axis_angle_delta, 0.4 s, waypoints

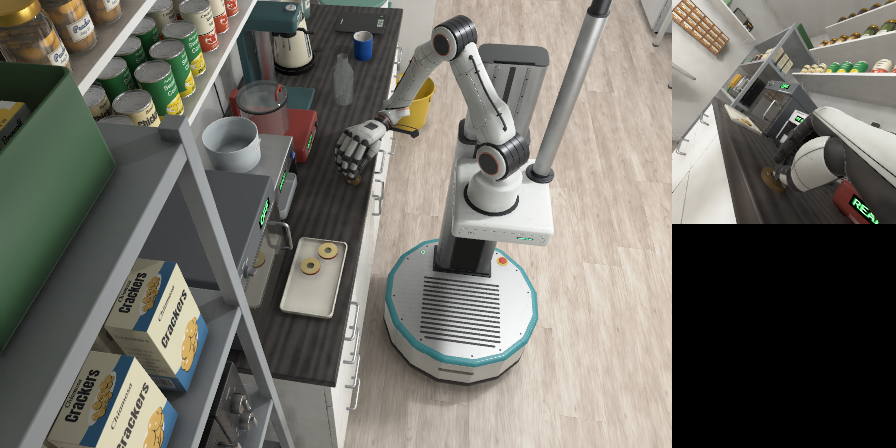R 15 -450 934, 62 -34 -71, 61 -35 71, 3, tips 21 55 177, 29 79 178, 6 79 178, -17 79 173, -39 82 155. Camera 1243 -240 2177, -62 -14 -77, -17 98 -4

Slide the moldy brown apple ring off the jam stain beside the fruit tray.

position: 0.0 0.0 -1.0; gripper: 0.4; thumb: 0.0 -0.1 0.0; index: 0.0 -0.1 -0.1; middle: 0.0 0.0 0.0; ring: -0.1 0.1 0.0; little: 0.0 0.0 0.0
